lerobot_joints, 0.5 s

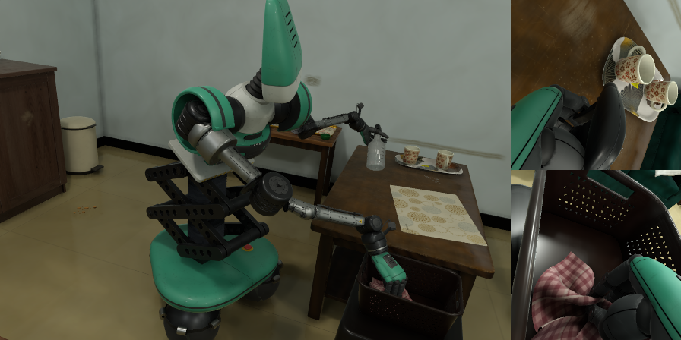R joints 86 -5 -85 48 21 -63 82, 691 75 424, 1 0 -100, 98 -20 0, 0, tips 17 49 121, 21 61 127, 3 50 124, -12 48 121, -28 50 109. L joints 0 51 79 49 70 -47 89, 264 934 639, 92 37 -15, 35 -56 75, 26, tips 11 -24 123, 22 -68 125, 4 -60 124, -12 -59 121, -26 -78 109. Torso joints 13. Base. Camera 955 -940 1183, -58 72 -38, 76 65 8
{"right_j1.pos": 86.4, "right_j2.pos": -5.4, "right_j3.pos": -85.4, "right_j4.pos": 47.8, "right_j5.pos": 21.0, "right_j6.pos": -63.5, "right_j7.pos": 82.4, "right_grip.pos": 0, "right_thumb_x.pos": 17.3, "right_thumb_y.pos": 48.6, "right_thumb_z.pos": 120.5, "right_index_x.pos": 21.2, "right_index_y.pos": 60.7, "right_index_z.pos": 127.1, "right_middle_x.pos": 2.9, "right_middle_y.pos": 50.0, "right_middle_z.pos": 123.8, "right_ring_x.pos": -12.3, "right_ring_y.pos": 48.4, "right_ring_z.pos": 121.4, "right_little_x.pos": -28.0, "right_little_y.pos": 50.5, "right_little_z.pos": 109.3, "left_j1.pos": -0.1, "left_j2.pos": 51.2, "left_j3.pos": 78.7, "left_j4.pos": 48.9, "left_j5.pos": 69.7, "left_j6.pos": -46.6, "left_j7.pos": 89.1, "left_grip.pos": 27, "left_thumb_x.pos": 11.1, "left_thumb_y.pos": -23.6, "left_thumb_z.pos": 123.1, "left_index_x.pos": 22.0, "left_index_y.pos": -68.4, "left_index_z.pos": 125.0, "left_middle_x.pos": 3.5, "left_middle_y.pos": -59.9, "left_middle_z.pos": 123.9, "left_ring_x.pos": -12.0, "left_ring_y.pos": -58.7, "left_ring_z.pos": 121.4, "left_little_x.pos": -26.2, "left_little_y.pos": -78.4, "left_little_z.pos": 108.9, "t1.pos": 13.3, "forward.pos": 0.0, "left.pos": 0.0, "turn_left.pos": 0.0}

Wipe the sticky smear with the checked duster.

{"right_j1.pos": 86.4, "right_j2.pos": -5.3, "right_j3.pos": -85.4, "right_j4.pos": 47.9, "right_j5.pos": 21.0, "right_j6.pos": -63.5, "right_j7.pos": 82.4, "right_grip.pos": 0, "right_thumb_x.pos": 20.4, "right_thumb_y.pos": 75.4, "right_thumb_z.pos": 104.4, "right_index_x.pos": 19.2, "right_index_y.pos": 30.6, "right_index_z.pos": 114.1, "right_middle_x.pos": 5.3, "right_middle_y.pos": 41.3, "right_middle_z.pos": 119.3, "right_ring_x.pos": -12.3, "right_ring_y.pos": 47.2, "right_ring_z.pos": 121.1, "right_little_x.pos": -27.9, "right_little_y.pos": 48.7, "right_little_z.pos": 109.3, "left_j1.pos": -0.3, "left_j2.pos": 51.4, "left_j3.pos": 78.9, "left_j4.pos": 48.9, "left_j5.pos": 69.7, "left_j6.pos": -47.2, "left_j7.pos": 89.7, "left_grip.pos": 14, "left_thumb_x.pos": 14.4, "left_thumb_y.pos": -25.6, "left_thumb_z.pos": 123.2, "left_index_x.pos": 22.0, "left_index_y.pos": -69.6, "left_index_z.pos": 124.9, "left_middle_x.pos": 3.7, "left_middle_y.pos": -58.4, "left_middle_z.pos": 123.1, "left_ring_x.pos": -12.0, "left_ring_y.pos": -61.2, "left_ring_z.pos": 121.4, "left_little_x.pos": -27.4, "left_little_y.pos": -77.7, "left_little_z.pos": 109.1, "t1.pos": 13.4, "forward.pos": 0.0, "left.pos": 0.0, "turn_left.pos": 0.0}
